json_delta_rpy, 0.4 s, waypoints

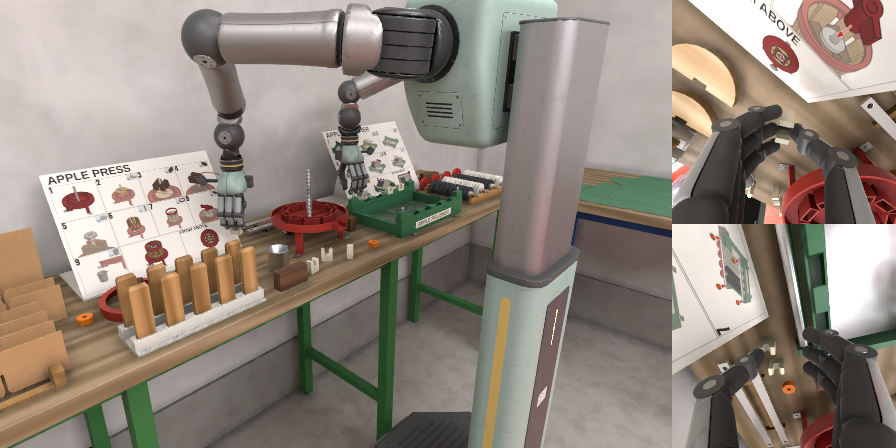R 589 -181 98, -3 1 -100, -99 15 3, 43, tips 0 -31 145, 23 30 147, 0 29 147, -23 30 146. L 568 286 95, 0 1 -100, 59 -81 -1, 11, tips 0 15 145, 23 -11 146, 0 -14 147, -23 -11 146. Base. Camera -430 884 499, 67 -66 -34, -70 -71 -1

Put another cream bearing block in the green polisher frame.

{"right": {"position": {"x": 28.1, "y": 73.1, "z": -24.0}, "rotation": {"roll": -0.8, "pitch": -1.5, "yaw": -3.4}, "grip": 0.35, "thumb": {"thumb_x": 0.0, "thumb_y": -0.9, "thumb_z": -0.4}, "index": {"index_x": 0.0, "index_y": 0.4, "index_z": 0.1}, "middle": {"middle_x": 0.0, "middle_y": 0.2, "middle_z": -0.1}, "ring": {"ring_x": 0.0, "ring_y": -0.3, "ring_z": 0.1}}, "left": {"position": {"x": -0.1, "y": 0.5, "z": 0.0}, "grip": 0.00, "thumb": {"thumb_x": 0.0, "thumb_y": -3.1, "thumb_z": -1.1}, "index": {"index_x": 0.0, "index_y": 0.6, "index_z": -0.1}, "middle": {"middle_x": 0.0, "middle_y": 5.8, "middle_z": -2.0}, "ring": {"ring_x": 0.0, "ring_y": -0.4, "ring_z": -0.5}}, "base": {"forward": -0.1, "left": -0.2, "turn_left": 0.0}}
